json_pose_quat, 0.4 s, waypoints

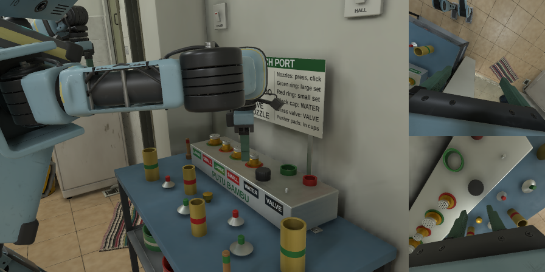R 503 -358 157, 1 0 -100, -75 -66 0, 44. L 362 300 346, 0 1 -100, 0 100 1, 110. Base. Camera -90 -898 463, 61 73 -30, 75 -66 -7
{"right": {"position": [0.503, -0.358, 0.157], "rotation": [0.000, -0.910, 0.414, -0.005], "gripper": 0.044}, "left": {"position": [0.362, 0.300, 0.346], "rotation": [0.001, -0.001, 1.000, 0.003], "gripper": 0.110}, "base": [0.000, 0.000, 0.000]}

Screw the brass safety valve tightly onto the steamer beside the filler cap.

{"right": {"position": [0.461, -0.291, 0.141], "rotation": [-0.001, -1.000, -0.011, -0.001]}}
